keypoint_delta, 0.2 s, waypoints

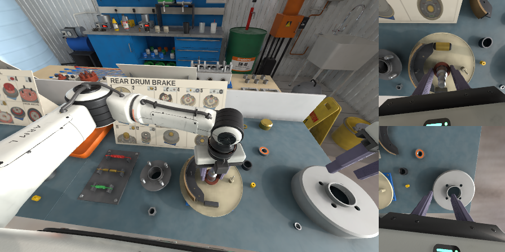R 450 351 152, 0 100 0, 97 0 -25, 60. L 79 452 178, 0 100 0, 100 0 7, 54. Base. Head 6 47. Camera 536, 0 73 68, 100 0 0

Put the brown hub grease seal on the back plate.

R500499500500500500500500500 L500505500490500499510500501 B499500500 E503498
